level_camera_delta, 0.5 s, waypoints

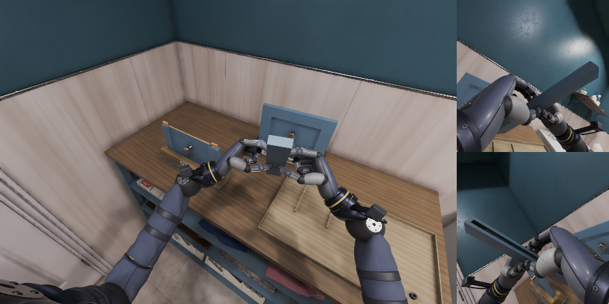R 136 358 347, -96 0 27, 23 -50 83, 14, tips 15 31 124, 24 59 126, 6 60 125, -10 43 56, -22 42 51. L 102 358 355, 95 -1 -30, -25 53 -81, 14, tips 15 -32 124, 24 -61 125, 6 -61 125, -10 -40 64, -21 -39 58. Base. Head 16 43. Camera 666, 0 68 73, 100 0 0

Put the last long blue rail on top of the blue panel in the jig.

R500500500500500500505t500497500i500503500m500503500r500499500l500500500 L499500500500500500486t502481493i498511497m499510496r500500494l500500496 B500500500
